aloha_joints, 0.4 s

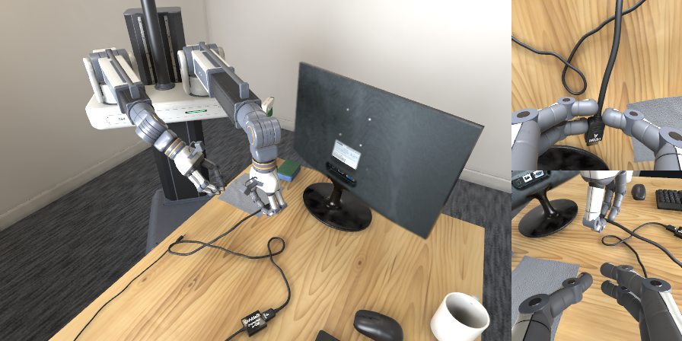R joints -21 84 76 41 -49 33, 606 166 147, 38 67 -64, 87 -50 0, 9, tips 0 -13 146, 12 12 147, -12 12 147. L joints 9 90 231 -1 -89 23, 696 280 112, 1 2 -100, -85 -53 -2, 8, tips 0 14 131, 12 -7 128, -12 -15 130. Torso joints 596. Camera 1268 141 680, -79 16 -59, 20 98 -1
[0.162, 1.573, 0.231, -0.017, -1.561, 0.397, 0.06, 0.000, 0.014, 0.131, 0.012, -0.007, 0.128, -0.012, -0.015, 0.130, -0.358, 1.467, 0.076, 0.708, -0.855, 0.576, 0.07, 0.000, -0.013, 0.146, 0.012, 0.012, 0.147, -0.012, 0.012, 0.147, 0.596]

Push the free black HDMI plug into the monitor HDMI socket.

[0.277, 1.598, 0.231, -0.006, -1.607, 0.136, 0.00, 0.000, 0.001, 0.122, 0.012, -0.002, 0.126, -0.012, -0.003, 0.125, -0.506, 1.410, 0.104, 0.776, -0.757, 0.529, 0.07, 0.000, -0.013, 0.146, 0.012, 0.013, 0.147, -0.012, 0.013, 0.147, 0.596]
